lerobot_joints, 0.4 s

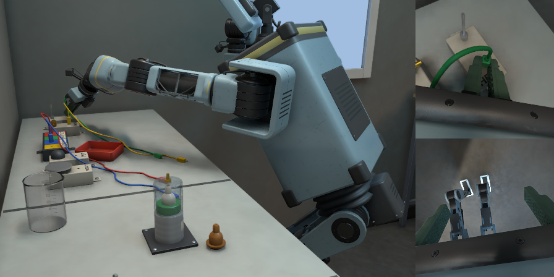R joints 138 46 -72 135 -61 102 -86, 322 -174 1019, 0 0 -100, 0 -100 0, 110. L joints 127 7 -110 36 -102 48 -134, 841 162 925, 71 6 -70, 9 -100 0, 10. Torso joints 339. Base. Camera -347 1221 1273, 47 -83 -29, -87 -49 1
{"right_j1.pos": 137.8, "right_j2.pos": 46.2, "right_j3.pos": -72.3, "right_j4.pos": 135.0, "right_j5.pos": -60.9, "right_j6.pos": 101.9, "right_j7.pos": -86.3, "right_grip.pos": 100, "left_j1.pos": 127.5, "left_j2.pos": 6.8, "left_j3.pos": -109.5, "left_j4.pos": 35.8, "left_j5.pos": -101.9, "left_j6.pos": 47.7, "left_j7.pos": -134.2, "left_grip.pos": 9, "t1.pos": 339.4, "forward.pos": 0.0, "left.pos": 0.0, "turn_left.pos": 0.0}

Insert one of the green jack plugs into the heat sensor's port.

{"right_j1.pos": 137.7, "right_j2.pos": 46.1, "right_j3.pos": -72.4, "right_j4.pos": 134.8, "right_j5.pos": -61.0, "right_j6.pos": 101.9, "right_j7.pos": -86.4, "right_grip.pos": 100, "left_j1.pos": 126.5, "left_j2.pos": 6.0, "left_j3.pos": -108.9, "left_j4.pos": 33.7, "left_j5.pos": -100.8, "left_j6.pos": 47.9, "left_j7.pos": -136.2, "left_grip.pos": 0, "t1.pos": 339.2, "forward.pos": 0.0, "left.pos": 0.0, "turn_left.pos": 0.0}
